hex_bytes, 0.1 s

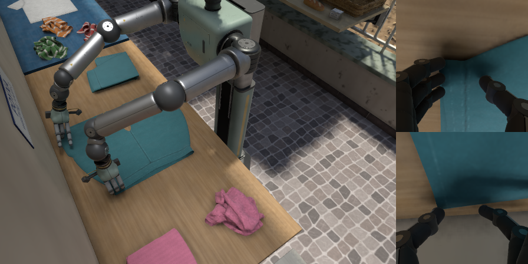R -676 1021 847, -31 93 -21, 55 0 -83, 45, tips 0 -33 145, 23 102 130, 0 30 146, -23 102 130. L -359 1019 571, 0 100 0, -55 1 84, 45, tips 0 33 145, 23 -30 147, 0 -30 147, -23 -30 147. Base. Camera 1898, -1 77 64, 100 1 0

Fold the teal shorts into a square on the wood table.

80F801828800800800A428008008008008008008008008008008008007F7805833800800800A3C800800800800800800800800800800800800800800800
